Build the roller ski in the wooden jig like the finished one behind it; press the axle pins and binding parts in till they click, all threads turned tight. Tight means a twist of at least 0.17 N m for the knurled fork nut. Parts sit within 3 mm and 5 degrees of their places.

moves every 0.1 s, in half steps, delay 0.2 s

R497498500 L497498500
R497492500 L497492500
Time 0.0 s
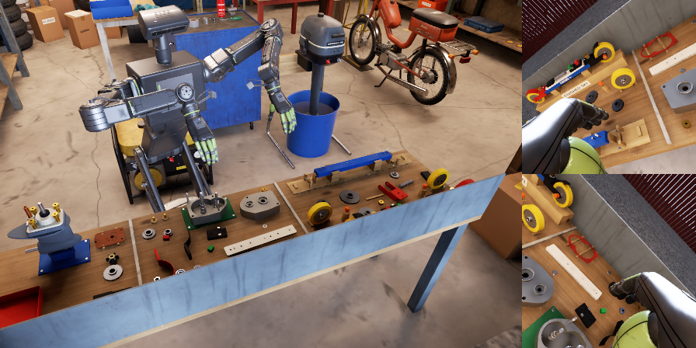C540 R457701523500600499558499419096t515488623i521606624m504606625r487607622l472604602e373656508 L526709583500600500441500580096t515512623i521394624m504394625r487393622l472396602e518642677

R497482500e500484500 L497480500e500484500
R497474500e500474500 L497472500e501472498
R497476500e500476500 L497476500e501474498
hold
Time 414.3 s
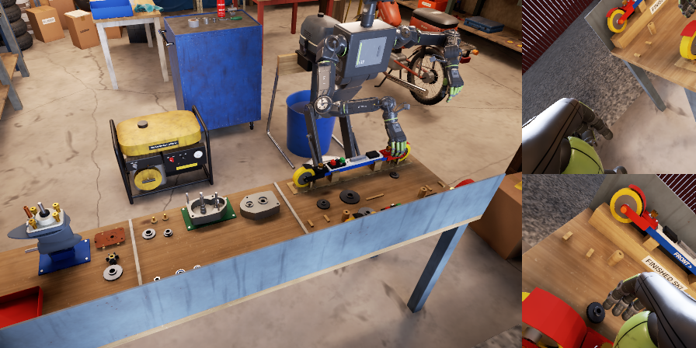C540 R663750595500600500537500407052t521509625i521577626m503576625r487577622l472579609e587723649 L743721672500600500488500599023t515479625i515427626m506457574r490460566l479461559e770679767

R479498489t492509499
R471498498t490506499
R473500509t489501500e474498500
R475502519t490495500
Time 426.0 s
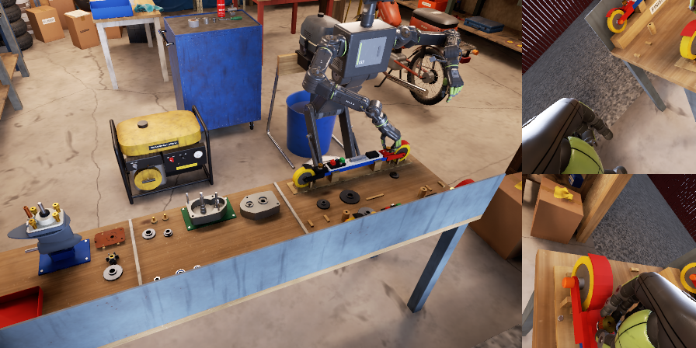C540 R657750602500600500593500464014t515534624i521563625m504564625r487558622l473561609e565681634 L743721672500600500488500599023t515479625i515427626m506457574r490460566l479461559e770679767

R497498500501526498500t501513496
R497498500500524500500
R497498500500524500500t501512497i499492498
R497498500500522500500t501513496
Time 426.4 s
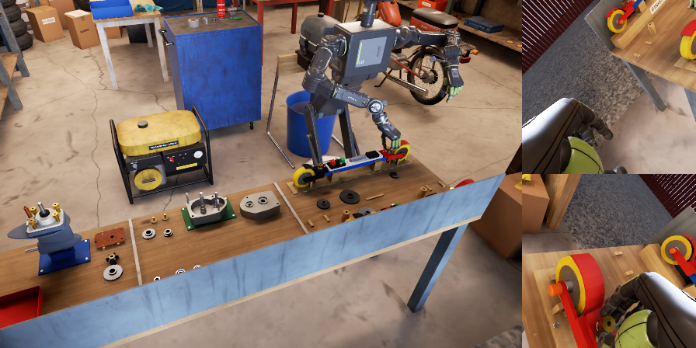C540 R657750602500600500582500443014t515534624i522563625m504564625r487558622l473561609e565682635 L743721672500600500488500599023t515479625i515427626m506457574r490460566l479461559e770679767

R496498502500532500500t501516494i499490497
R496498502500552500500t502518493i499489496m500493497
R497498500500566500500e528516494
R496498499499570502500i499488496
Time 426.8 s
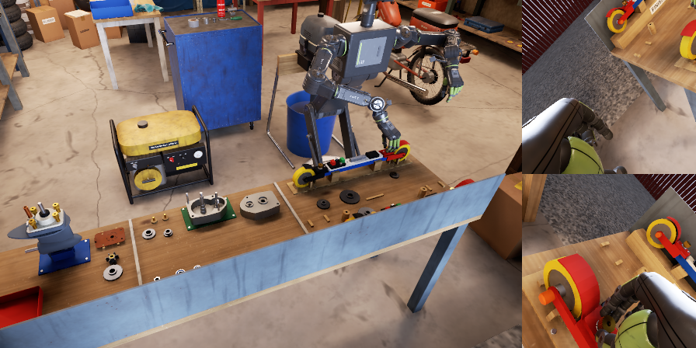C540 R657750602500600500565499424014t515535624i521563625m504564625r487558622l473561609e567685634 L743721672500600500488500599023t515479625i515427626m506457574r490460566l479461559e770679767

R496498499499570502500t501517494m500493498
R496498499500570500500e553512490
R494498501500570500500
R494498501500570500500
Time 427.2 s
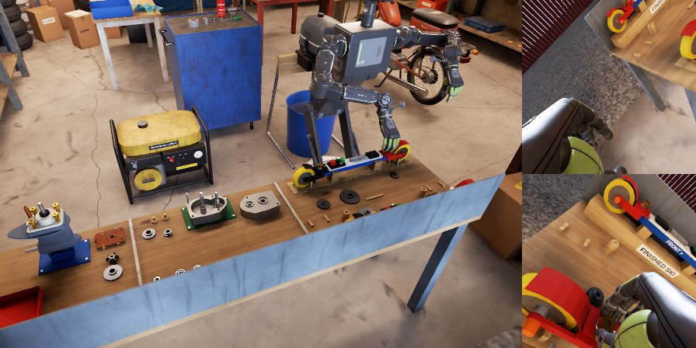C540 R657750602501600499518499402014t516534624i521563625m504563625r487558622l473561609e576688633 L743721672500600500488500599023t515479625i515427626m506457574r490460566l479461559e770679767

R494498501502570501500
R494498501502570501500
R494498501500570503500e564512502
R494498501500570503500
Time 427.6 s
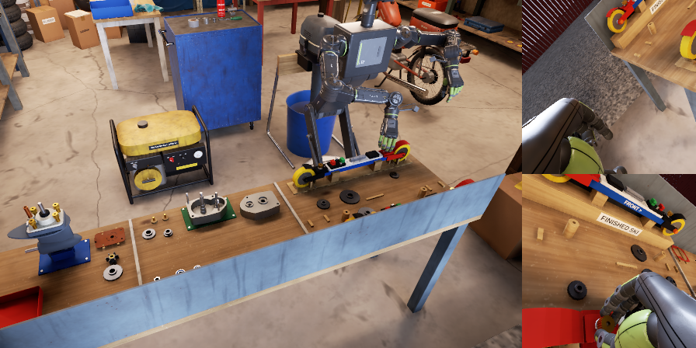C540 R658750602501600499467499406014t516534624i521563625m504562625r487558622l473561609e589693632 L743721672500600500488500599023t515479625i515427626m506457574r490460566l479461559e770679767

R493498502502560501500
R496498502500488500500
hold
hold
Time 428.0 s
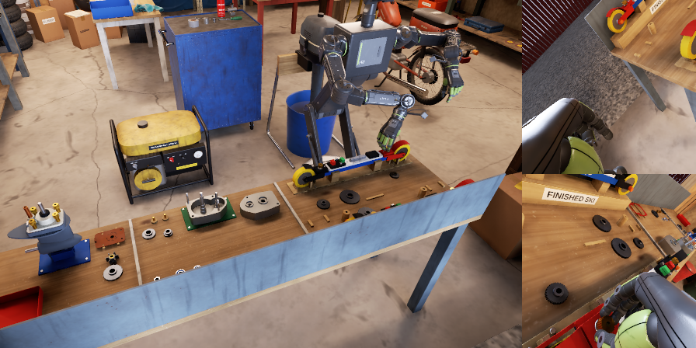C540 R658750602500600498442499418013t516534624i521563625m503562625r487558622l473561609e596694633 L743721672499600500488500599023t515479625i515427626m506457574r490460566l479461559e770679767

Rt498519493
hold
R499498502500500500500
hold
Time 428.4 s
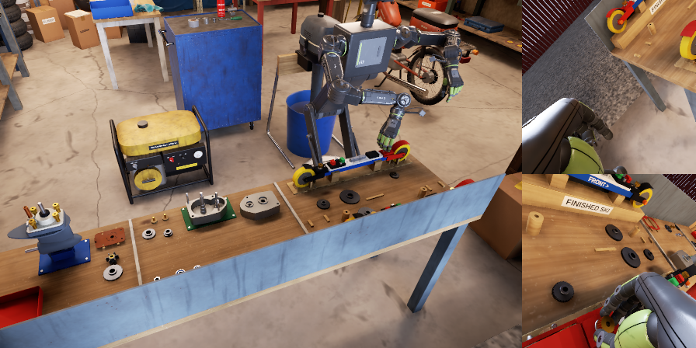C540 R658750602500600498448498414013t517534624i521563625m503562625r487558622l473561609e595694633 L743721672500600500488500599023t515479625i515427626m506457574r490460566l479461559e770679767

hold
hold
R497498500500500500500
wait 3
Rt498517494i499490497m501495498
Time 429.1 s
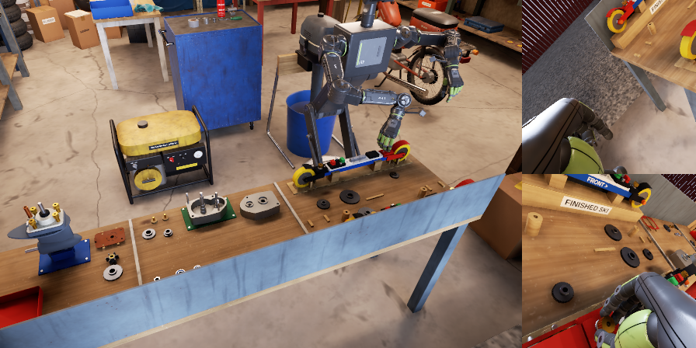C540 R658750602500600497447498415013t516534624i521563625m503562625r487558622l473561609e595694633 L743721672500600500488500599023t515479625i515427626m506457574r490460566l479461559e770679767

Rt499508498i500495499m501498499
R496498502503498500500t500499500i500501500m500501500
Rt500498500i500502500m500502500r500503500l500503500
Rt500496500i500504500m500504500r500505500l500505500
R499498502500498500500t499494500i500506500m500506500r500510500l500509500
Rt499493500l500508500
Rt499496500i500501500m500502500
